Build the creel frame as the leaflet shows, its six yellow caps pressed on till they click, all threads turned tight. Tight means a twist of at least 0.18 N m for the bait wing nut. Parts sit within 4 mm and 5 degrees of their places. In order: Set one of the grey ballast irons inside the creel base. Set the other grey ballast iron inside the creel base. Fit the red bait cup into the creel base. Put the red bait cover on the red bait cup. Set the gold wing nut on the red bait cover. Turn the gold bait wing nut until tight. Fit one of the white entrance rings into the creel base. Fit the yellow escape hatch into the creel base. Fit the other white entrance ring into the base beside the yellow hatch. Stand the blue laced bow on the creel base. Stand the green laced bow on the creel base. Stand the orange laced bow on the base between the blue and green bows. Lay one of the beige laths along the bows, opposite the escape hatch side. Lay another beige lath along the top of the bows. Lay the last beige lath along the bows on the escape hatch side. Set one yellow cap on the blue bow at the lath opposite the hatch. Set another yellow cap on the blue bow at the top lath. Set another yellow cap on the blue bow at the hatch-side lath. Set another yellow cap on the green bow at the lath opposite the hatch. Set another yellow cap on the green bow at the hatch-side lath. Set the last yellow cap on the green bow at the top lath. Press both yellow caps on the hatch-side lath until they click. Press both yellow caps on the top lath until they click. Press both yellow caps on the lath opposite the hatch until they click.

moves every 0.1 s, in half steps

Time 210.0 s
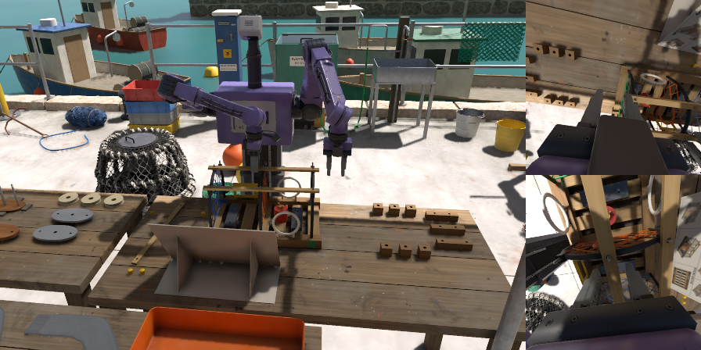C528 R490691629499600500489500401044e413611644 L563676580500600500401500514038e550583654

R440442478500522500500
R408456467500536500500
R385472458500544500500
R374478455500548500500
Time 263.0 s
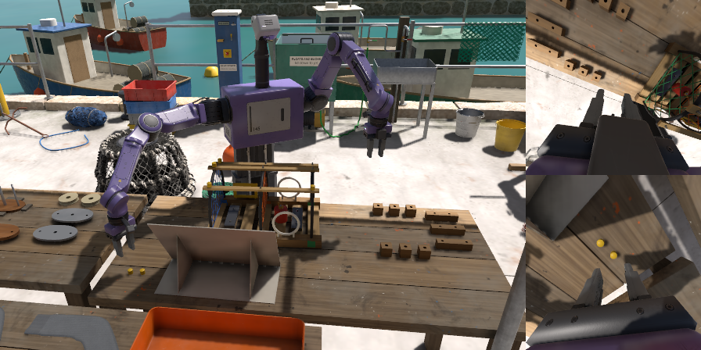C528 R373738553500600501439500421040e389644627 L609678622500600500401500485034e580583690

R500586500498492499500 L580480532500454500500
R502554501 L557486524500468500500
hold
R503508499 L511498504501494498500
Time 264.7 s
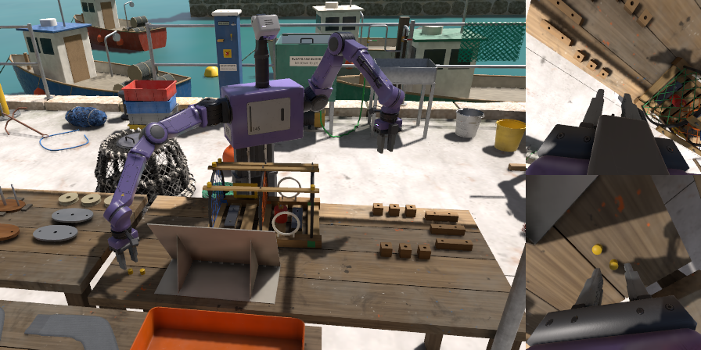C528 R373751553500600500441500419040e394652622 L618675626500600500405500468034e582583691

R501564498
R500544500
hold
hold
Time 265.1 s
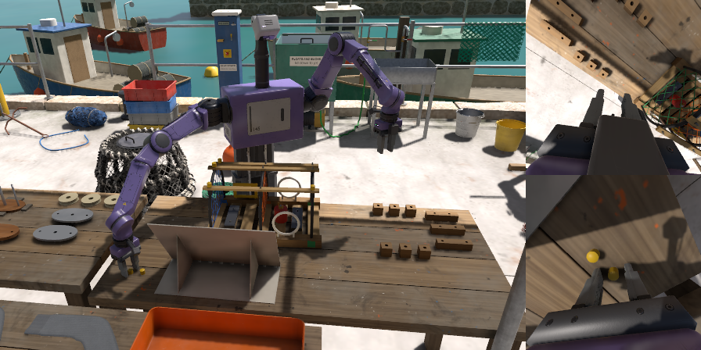C528 R374758553500600500441500419040e398659620 L618676625500600500405501468034e582583691

hold
hold
hold
R500500500500500500460
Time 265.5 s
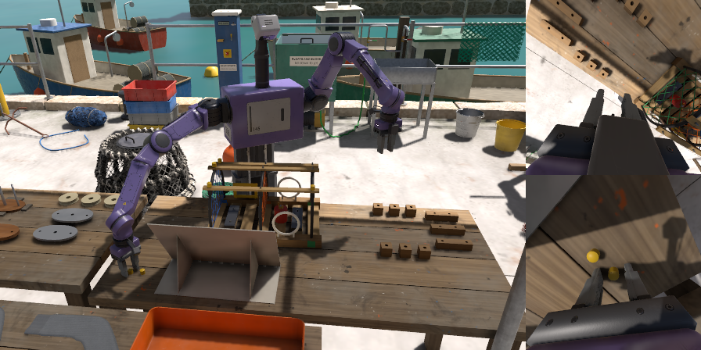C528 R374758553500600500441500419040e398659620 L618676626500600500405500468034e582583691

hold
hold
hold
R500480500
R500444500
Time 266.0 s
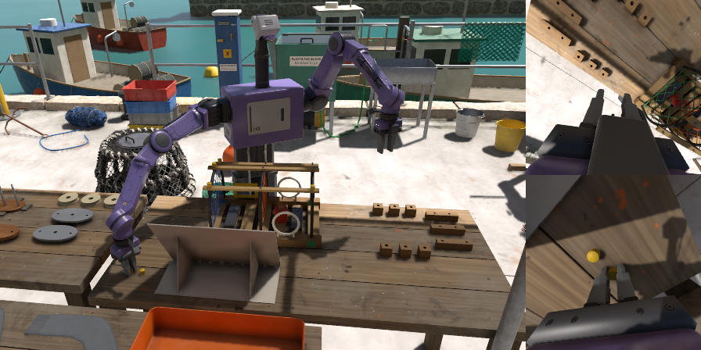C528 R374757553500600500441500419017e398658620 L618676626500600500405500468034e582583691

R500404500
R501376503
R501360503
R501356503
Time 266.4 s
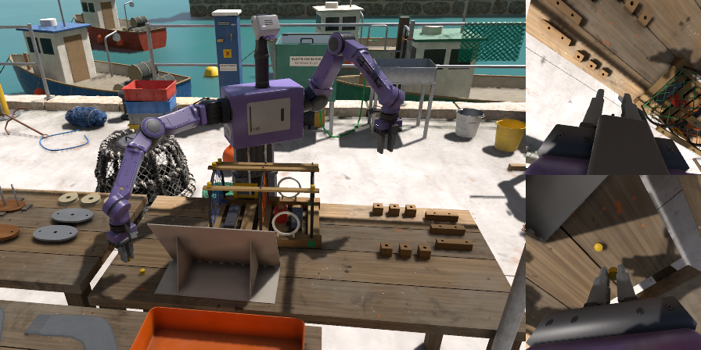C528 R374740553500600499441500419017e391647626 L618676626500600500405501468034e582583691

R502354501
R500354500
R500354500
R499352502
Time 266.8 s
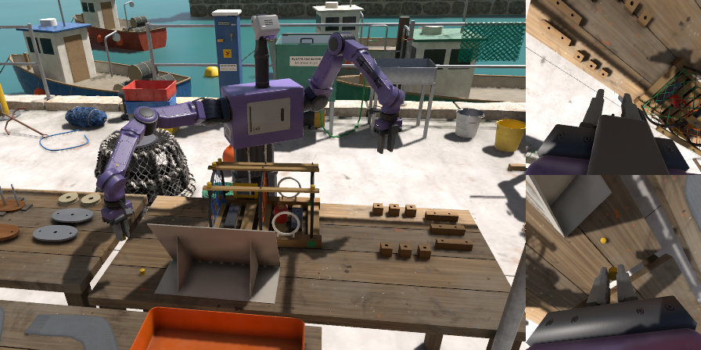C528 R374716552500600499441500419017e385639633 L618676626500600500405501468034e582583691

R503352503
R506352506
R523360514e497456522
R546372526
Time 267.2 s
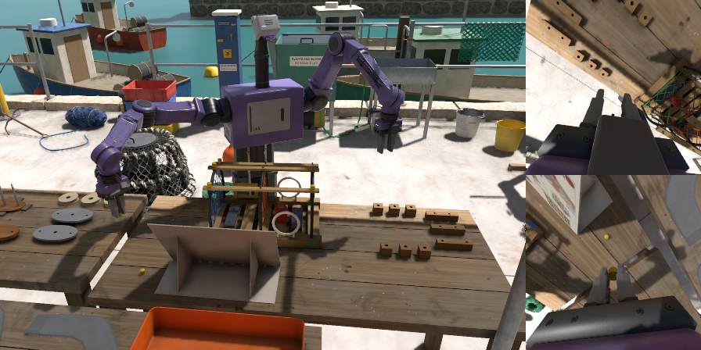C528 R375692553500600499441500419017e384633637 L618676626500600500405501468034e582583691

R574398543e477494541
R599430555e469536542
R617460566e467572535
R626482569e473586524
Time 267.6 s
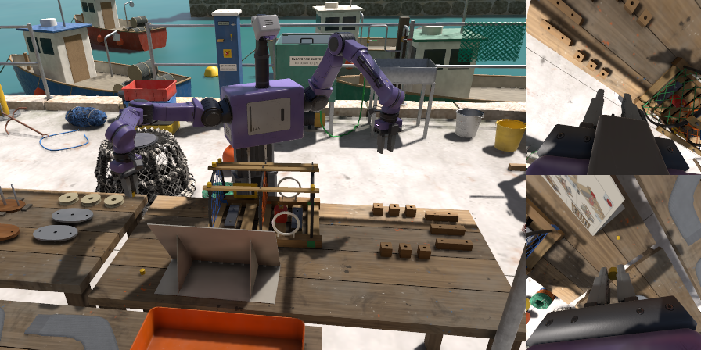C528 R389679561500600500441499419017e379636643 L618676626500600500405500468034e582584691

R628492572
R628498572
R627498573
R629500574
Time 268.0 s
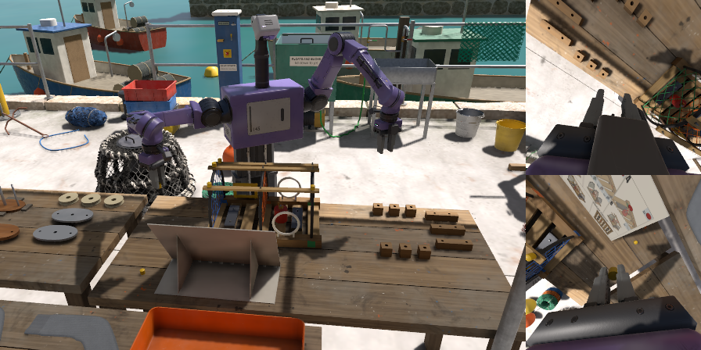C528 R410678572499600499441499419017e377646646 L618676626500600500405501468034e582583691

R629500574
R630502572
R630502572e508466484
R631502573e514458477
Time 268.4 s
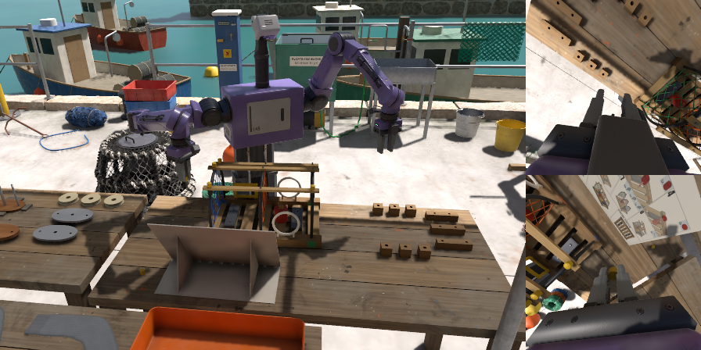C528 R430677584499600499441499419017e377644645 L618676626500600500405501468034e582583691

R631502573
R631502573
R631500573
R631500575
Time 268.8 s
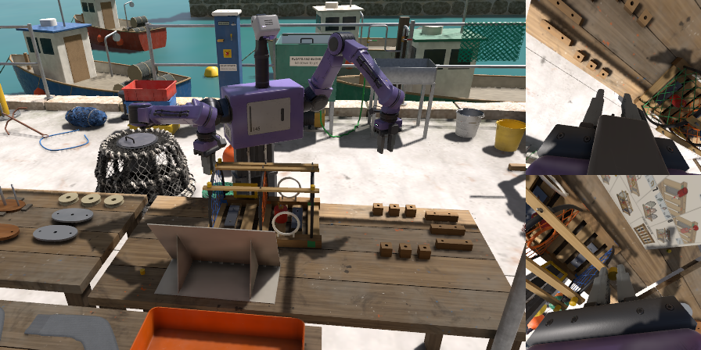C528 R451678595499600499441499419017e382634640 L618676626501600500405501468034e582583691

R631502573
R631502573
R633502574
R633502574
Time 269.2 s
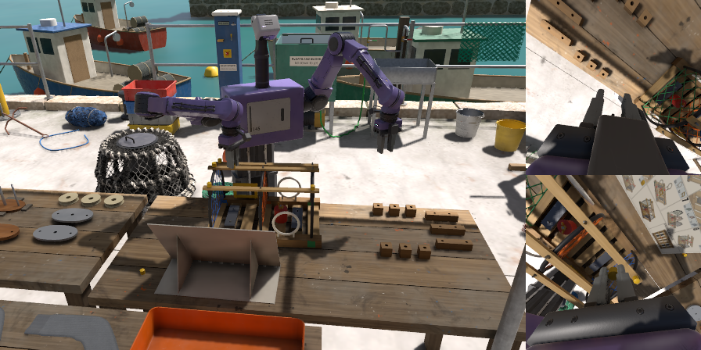C528 R472678607499600499441499419017e392622631 L618676626501600500405501468034e582583691

R633504575
R631506573
R631508573
R631512573
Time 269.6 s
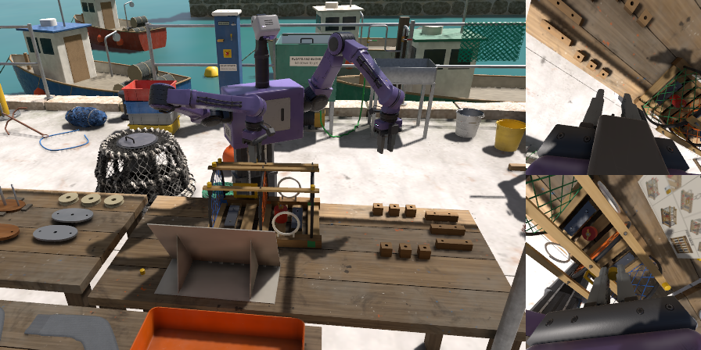C528 R493678618499600499441499419017e411613621 L618676626501600500405501468034e582583691

R633516575
R633520575
R631522573
R631524573
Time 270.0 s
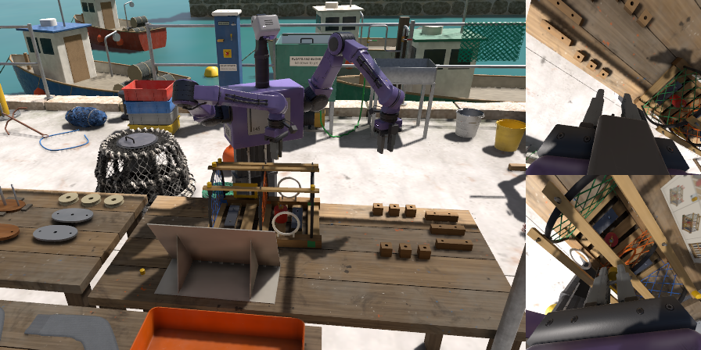C528 R514681630499600499441499419017e434609616 L618676626501600500405501468034e582583691

R631524573
R631524575
R629526574
R627526573
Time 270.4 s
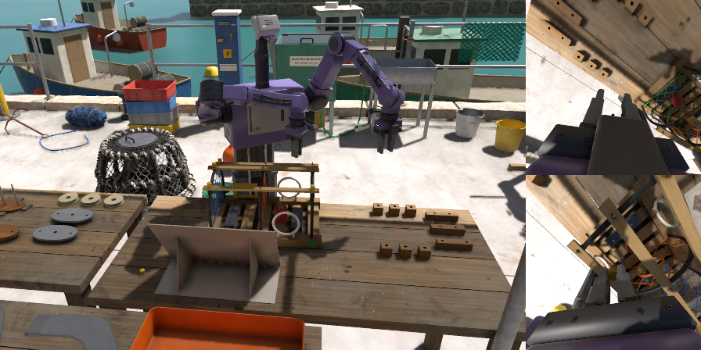C528 R535685641499600500441499419017e458610616 L618676626501600500405501468034e582583691

R609534563
R579544546
R545544528
R521532514
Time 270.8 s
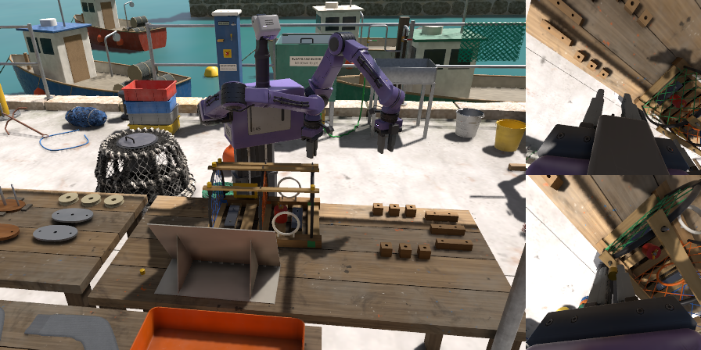C528 R550691649499600500441499419017e474614620 L619676626500600500405500468034e582583691

hold
hold
R499500502500500500500
hold
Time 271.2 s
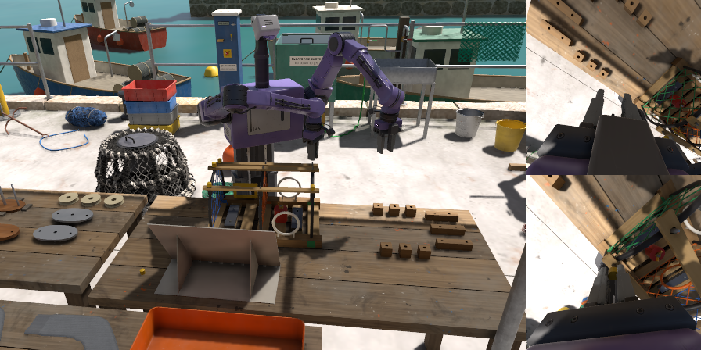C528 R551693650500600500441500419017e475615620 L618676626500600500405501468034e582583691

R499500502
R499506502
R499514502
R499524502
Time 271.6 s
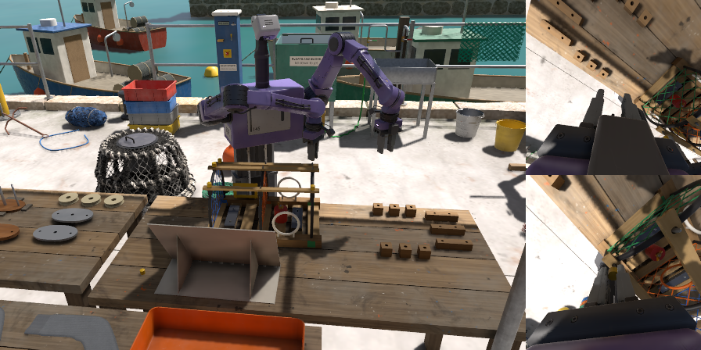C528 R551693650500600500441500419017e476616620 L618676626500600500405500468034e582583691

R500532500
R500530500
R500522500
R500512500
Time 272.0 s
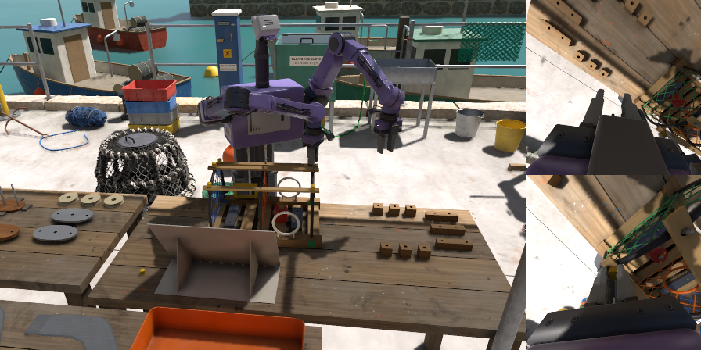C528 R551698650500600500441500419017e477618619 L618676626500600500405500468034e582583691

R499506502
hold
hold
hold
R499506502500500500517
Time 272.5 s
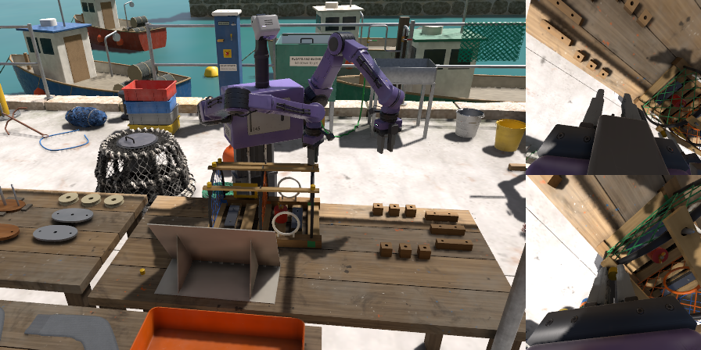C528 R551698650500600500441500419017e477618619 L618676626500600500405501468034e582583691

hold
hold
hold
R500478500
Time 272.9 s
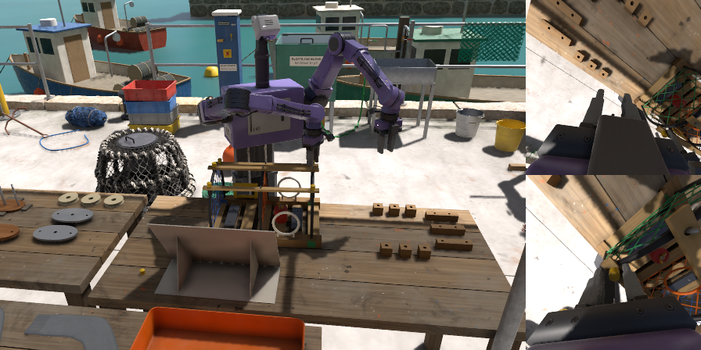C528 R551699650500600500441500419034e477618619 L619676626500600500405500468034e582583691

R500444500
R483422488500502500500
R449426470500504500500
R413450451499506502500
